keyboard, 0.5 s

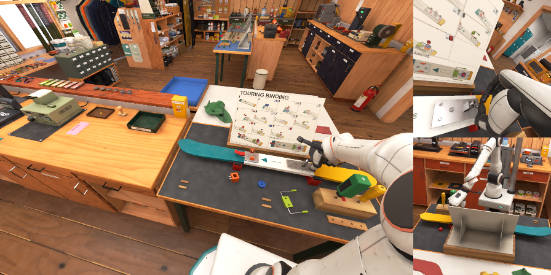R 524 608 421, 5 100 1, 75 -5 66, 0, tips 25 53 155, 26 78 157, 9 63 91, -15 59 81, -31 59 74. Base. Camera 700, 0 70 71, 100 0 0

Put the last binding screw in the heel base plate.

> d1 f5 thumb -1 -1 1 index 0 -2 -1 ring 0 1 0
